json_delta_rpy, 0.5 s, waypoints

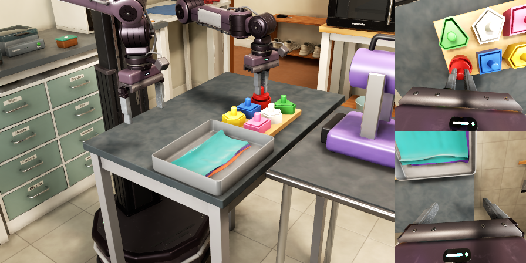R 417 -197 135, 0 0 -100, 26 -97 0, 110. L 415 236 77, 0 0 -100, -5 -100 0, 17. Base. Camera 1307 -673 570, -72 52 -45, 60 80 -5

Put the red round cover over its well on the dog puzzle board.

{"right": {"position": {"x": 0.0, "y": 0.9, "z": 0.2}, "rotation": {"roll": 0.3, "pitch": -0.5, "yaw": 0.3}}, "left": {"position": {"x": 0.4, "y": 0.4, "z": -4.9}, "rotation": {"roll": 0.1, "pitch": 0.0, "yaw": 0.0}, "grip": 0.13}}
